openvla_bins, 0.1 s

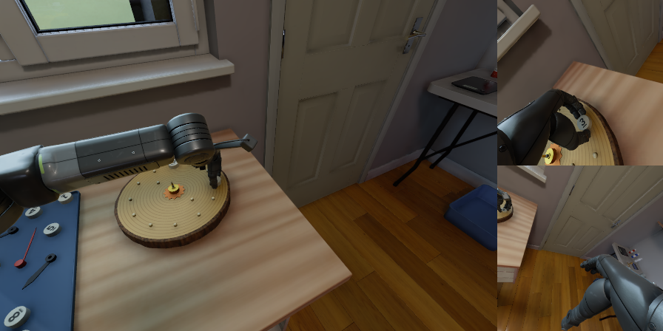R 389 13 136, 1 75 66, 5 -66 75, 96, tips 15 -12 123, 21 106 124, 4 106 125, -13 107 122, -28 104 102. L -90 33 594, 1 76 66, 7 65 -75, 28, tips 15 -24 125, 24 -67 125, 6 -67 126, -10 -43 55, -22 -42 51. Base. Head 3 29. Camera 464, -1 -76 -65

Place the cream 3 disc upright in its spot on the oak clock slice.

128 128 128 128 128 128 255 128 128 128 128 128 128 128 128 128 128 128 128 128 128 128 128 126 126 128 128 128 86 128 129 128 128 128 128 128 128 128 128 128 128 128 128 128 128 128 128 128 128
